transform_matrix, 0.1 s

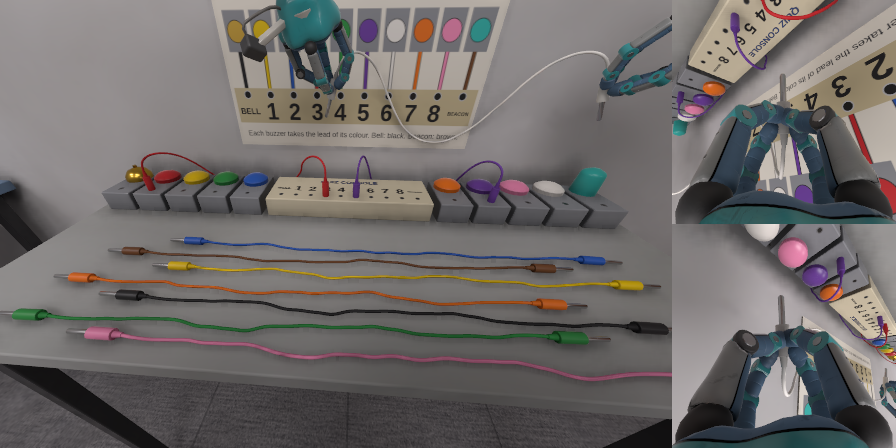R 580 -421 242, 48 31 -82, -3 94 33, 4, tips 0 -4 121, 5 0 122, 0 14 122, -15 0 122. L 617 13 239, 45 -28 -85, 12 96 -25, 5, tips 0 3 120, 6 0 121, 0 -15 121, -14 0 121. Base. Head 0 35. Camera 165 0 278, 82 0 -57, 0 -100 0
right matrix: -0.879 -0.032 0.476 0.580 0.131 0.943 0.306 -0.421 -0.459 0.331 -0.825 0.242; gripper: 0.004; thumb: 0.000 -0.004 0.121; index: 0.005 0.000 0.122; middle: 0.000 0.014 0.122; ring: -0.015 0.000 0.122
left matrix: -0.886 0.117 0.448 0.617 -0.015 0.960 -0.279 0.013 -0.463 -0.254 -0.849 0.239; gripper: 0.005; thumb: 0.000 0.003 0.120; index: 0.006 0.000 0.121; middle: 0.000 -0.015 0.121; ring: -0.014 0.000 0.121
base: 0.000 0.000 0.000
head: 0.001 0.610

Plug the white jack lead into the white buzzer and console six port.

right matrix: -0.828 0.002 0.560 0.593 0.250 0.897 0.365 -0.436 -0.502 0.443 -0.743 0.240; gripper: 0.000; thumb: 0.000 0.012 0.109; index: -0.021 0.000 0.101; middle: 0.000 -0.010 0.105; ring: 0.010 0.000 0.106
left matrix: -0.846 0.064 0.529 0.628 -0.143 0.929 -0.340 -0.024 -0.513 -0.363 -0.778 0.237; gripper: 0.000; thumb: 0.000 -0.011 0.110; index: -0.018 0.000 0.102; middle: 0.001 0.010 0.104; ring: 0.009 -0.001 0.106
